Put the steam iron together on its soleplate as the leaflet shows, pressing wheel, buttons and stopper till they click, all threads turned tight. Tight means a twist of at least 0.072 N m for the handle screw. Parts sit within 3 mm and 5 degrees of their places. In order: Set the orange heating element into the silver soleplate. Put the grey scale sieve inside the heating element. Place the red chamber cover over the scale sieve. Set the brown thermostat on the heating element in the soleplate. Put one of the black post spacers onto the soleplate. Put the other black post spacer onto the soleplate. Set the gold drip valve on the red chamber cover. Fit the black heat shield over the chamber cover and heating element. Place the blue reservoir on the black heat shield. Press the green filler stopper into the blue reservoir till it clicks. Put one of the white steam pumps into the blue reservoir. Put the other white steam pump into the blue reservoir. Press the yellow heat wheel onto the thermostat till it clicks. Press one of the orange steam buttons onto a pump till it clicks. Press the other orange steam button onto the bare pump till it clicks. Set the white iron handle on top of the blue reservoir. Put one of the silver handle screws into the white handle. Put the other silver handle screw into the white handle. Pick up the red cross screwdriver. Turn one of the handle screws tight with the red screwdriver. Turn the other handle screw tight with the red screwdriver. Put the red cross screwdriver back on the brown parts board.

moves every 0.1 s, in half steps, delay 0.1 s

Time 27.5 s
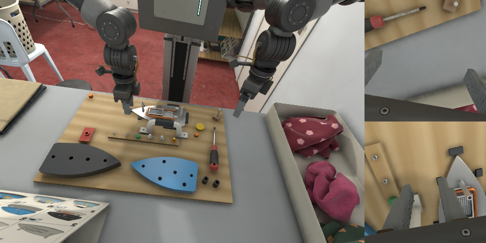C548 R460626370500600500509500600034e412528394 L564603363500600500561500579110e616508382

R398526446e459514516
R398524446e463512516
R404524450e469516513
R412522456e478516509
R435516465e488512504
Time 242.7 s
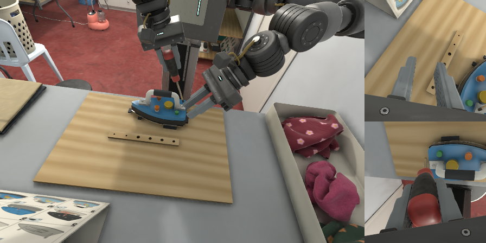C548 R498576368538593504408538492029e420502394 L510584336431571483476500597026e615526371

R432500443506476452500 L460498608
R448500456505482464500 L462500594e472482489
R465500469503488474500 L463506572e465486485
R483500485 L462518546
L461530526
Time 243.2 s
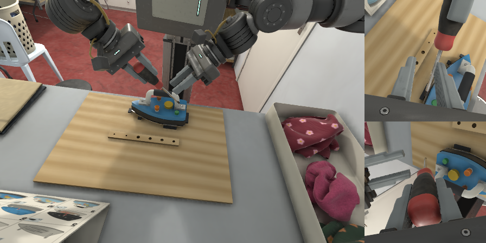C548 R485577357563576515426565482029e399517397 L501584356432571483475500597026e610523369

L464534507
L472528497500500500474
L484516497
hold
hold
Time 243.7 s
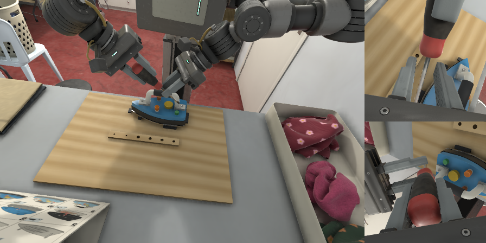C548 R485577356564575516427566482029e398518397 L494590358432571483476500597017e602527365

R500498502
L500500500
hold
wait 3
R500500500500500498523
R500500500
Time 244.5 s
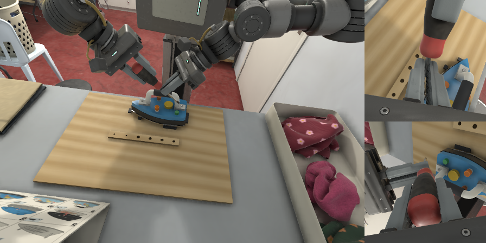C548 R485577356564575516427566482029e398518397 L494590359431571483476500597005e602527365

hold
R500498500500500500500
hold
hold
R492492500
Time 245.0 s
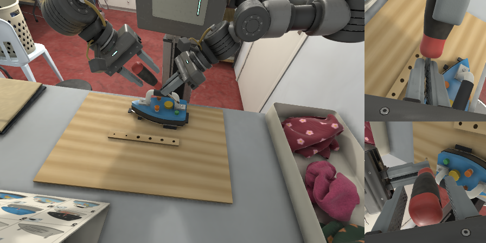C548 R485576356565575516428567482052e398518397 L494590358432571483476500597005e602527365

R480478497
R464458491
R449440488
R441430486 L510506498502494496500
R441430486 L528520493504482490500
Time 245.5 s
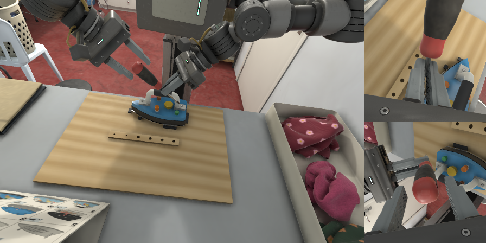C548 R477568355565575516428567482052e396514400 L494590358432571483475500597005e602527365

R449440488 L556540488507466480500
R462458492 L581560481513450469500
R478474497 L599570478519440463500e462464496
R490488498 L607576478524434461500e456468494
L609576480529432463500e462480494
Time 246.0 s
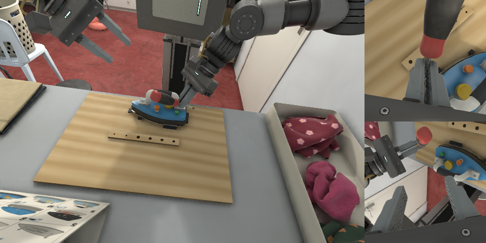C548 R468557352565574516428567482052e395505404 L510602355456585471444499583005e598523364

L611578481533432467500e474498495
L611576483537432470500e488516494
L610574486539432474500e506528496
L598574490539436480500
L584574493535444487500
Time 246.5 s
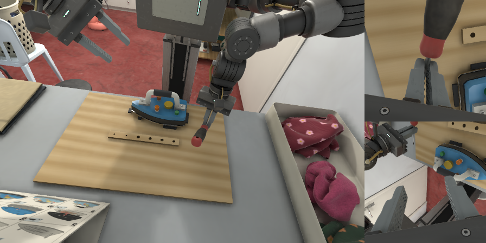C548 R468557352565575516428567482052e395504404 L536620351492599485408499540005e594523363

L560576496526460491500
L536578499514476495500
L514570499506490498500
L504552500
L498536500
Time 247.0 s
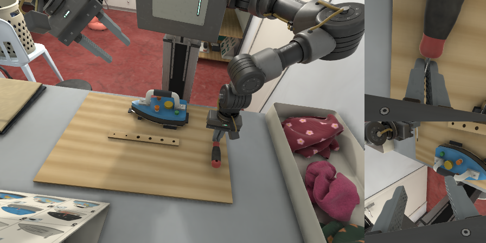C548 R468557352565575516428567482052e395505404 L546637350500600500401500516005e597536362

L500526502
L500518500
hold
hold
hold
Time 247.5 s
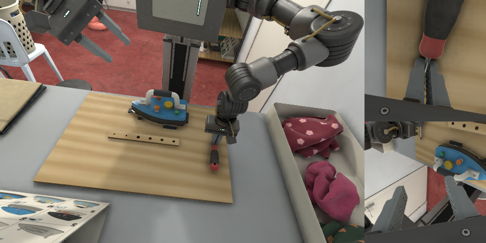C548 R468557352565575516428567482052e395505404 L546643350500600500401500516005e596540362

L500500500500500500515
hold
hold
hold
L500486500
L500462500
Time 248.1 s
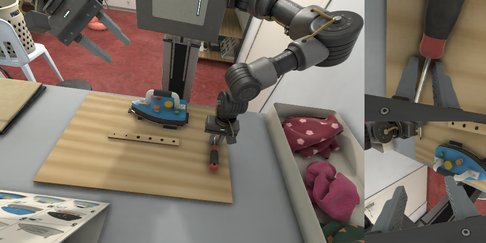C548 R468557352565575516428567482052e395505404 L546643350500600500401500516020e596540362

L498432500e504446504
L498406502
L498390502
L500384502
L502386500
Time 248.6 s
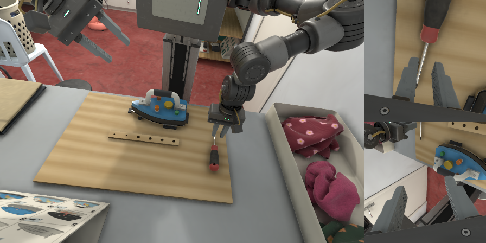C548 R468557352565575516428567482052e395504404 L546627350500600499401500516020e598529363

L500390500
L500404500e507434522
L500428500
L500458500
L500480500
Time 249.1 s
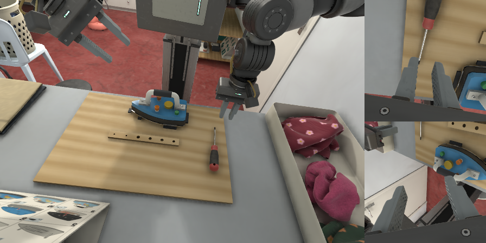C548 R468557352565575516428567482052e395505404 L546603350500600499401500516020e601513368

hold
hold
hold
hold
hold
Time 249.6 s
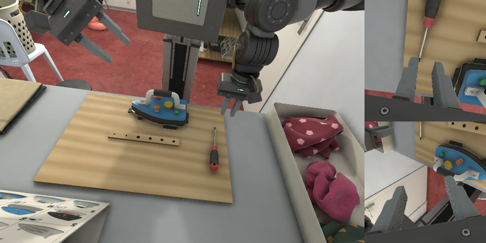C548 R468557352565575516428567482052e395505404 L546600350500600500401500516020e601511369

hold
hold
hold
hold
hold
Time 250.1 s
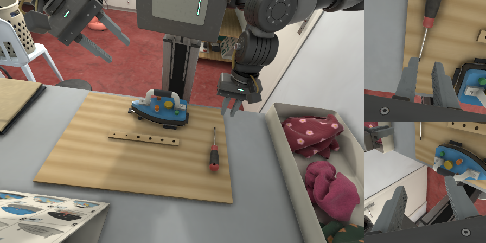C548 R468557352565575516428567482052e395505404 L546600350500600500401500516020e601511368

done
